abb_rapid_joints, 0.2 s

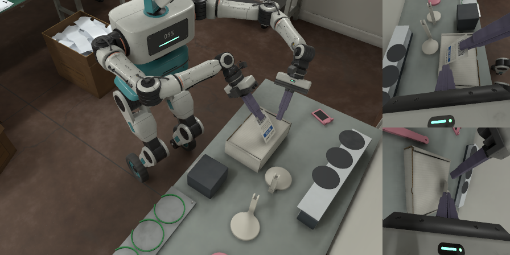R joints 92 4 -88 87 -133 78 -15, 598 94 166, 70 15 -69, 68 14 72, 0. L joints 94 39 -92 65 -63 67 -47, 636 172 143, 22 -53 -82, -93 -37 0, 0. Torso joints 301. Base. Camera 1088 -640 1141, -49 39 -78, 63 78 -1
T_ROB_R: MoveAbsJ [91.5,3.5,-88.1,86.6,-132.6,77.9,-14.9], vmax, fine, tool0;
T_ROB_R: g_MoveTo 0.2;
T_ROB_L: MoveAbsJ [94.1,39.3,-91.6,65.2,-62.9,66.7,-47.1], vmax, fine, tool0;
T_ROB_L: g_MoveTo 0.0;
Set_torso [300.6];
Set_base [0.0,0.0,0.0];

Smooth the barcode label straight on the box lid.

T_ROB_R: MoveAbsJ [89.7,4.5,-89.7,90.0,-135.1,78.1,-11.7], vmax, fine, tool0;
T_ROB_R: g_MoveTo 0.0;
T_ROB_L: MoveAbsJ [93.7,38.5,-91.7,64.9,-63.1,66.1,-46.7], vmax, fine, tool0;
T_ROB_L: g_MoveTo 1.5;
